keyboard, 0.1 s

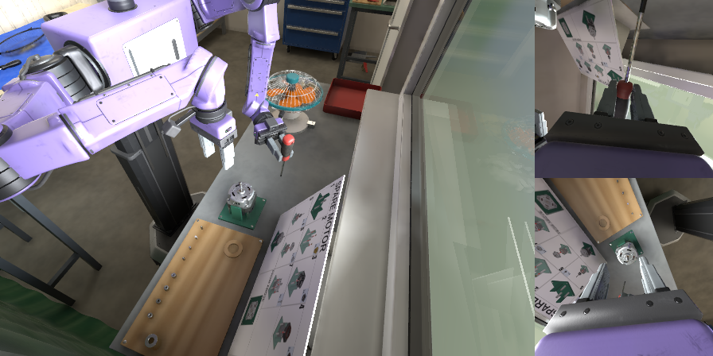R -113 462 460, 0 100 0, -78 0 63, 54. L 57 587 598, 45 21 -87, 89 0 46, 27. Base. Camera 755, 1 76 65, 100 -1 0

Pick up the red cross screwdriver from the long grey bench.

R> q4 L> a2 r1 s1 k1 l1 x27
